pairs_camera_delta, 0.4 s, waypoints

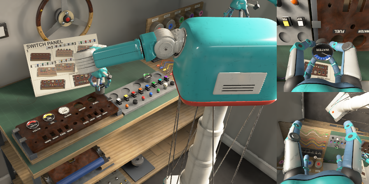R 498 -366 1544, -6 79 62, -99 1 -11, 126, tips 0 -73 123, 72 0 123, 0 72 123, -72 0 123. L -209 -35 1606, -7 78 62, -8 61 -79, 51, tips 0 32 123, 33 0 122, 0 -33 123, -32 0 123. Base. Camera 1111, 6 -78 -62

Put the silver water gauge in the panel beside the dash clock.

R: position x=+0 y=+0 z=+0 rotation rx=+0.1 ry=+0.0 rz=+0.0 | L: position x=-87 y=+44 z=-61 rotation rx=+0.0 ry=+0.0 rz=+0.0 grip=-15 thumb thumb_x=+0 thumb_y=-18 thumb_z=-7 index index_x=-26 index_y=+0 index_z=-10 middle middle_x=+0 middle_y=+27 middle_z=-10 ring ring_x=+26 ring_y=+0 ring_z=-10 | base forward=+0 left=+0 turn_left=+0.0
